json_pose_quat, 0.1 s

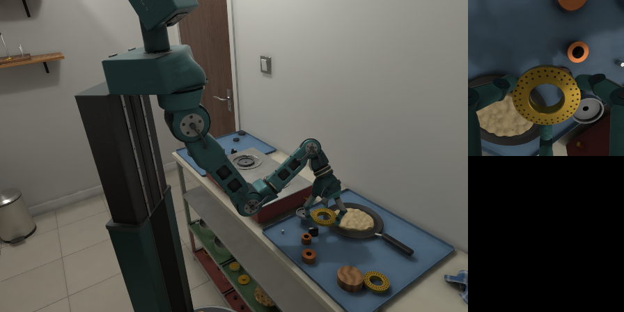R 459 176 92, 0 0 -100, -82 58 0, 81, tips 0 -49 152, 43 25 152, -41 24 152. Base. Camera 394 -732 789, -23 86 -46, 97 22 -7
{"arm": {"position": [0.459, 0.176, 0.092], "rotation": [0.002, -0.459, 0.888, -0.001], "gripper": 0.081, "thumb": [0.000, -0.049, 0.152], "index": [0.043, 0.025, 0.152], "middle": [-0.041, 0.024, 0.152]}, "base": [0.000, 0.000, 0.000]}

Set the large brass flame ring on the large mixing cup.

{"arm": {"position": [0.435, 0.220, 0.110], "rotation": [0.002, -0.509, 0.861, -0.001], "gripper": 0.066, "thumb": [0.000, -0.034, 0.150], "index": [0.022, 0.013, 0.148], "middle": [-0.022, 0.013, 0.147]}}
